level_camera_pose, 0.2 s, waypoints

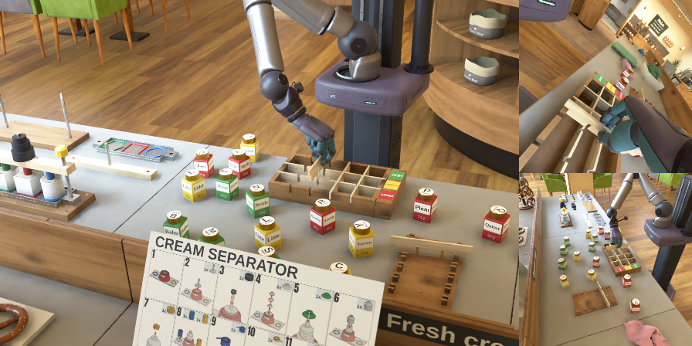R 132 787 1504, 5 100 -5, 92 -6 -40, 0, tips 15 38 124, 24 54 126, 6 53 126, -10 42 56, -22 42 51. Base. Camera 881, -2 48 88, 100 5 0
R533697626505600495592494460000t500500500i500500500m500500500r500500500l500500500 B500500500

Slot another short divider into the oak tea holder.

R533697626504600496592494461000t501511497i499495498m499494497
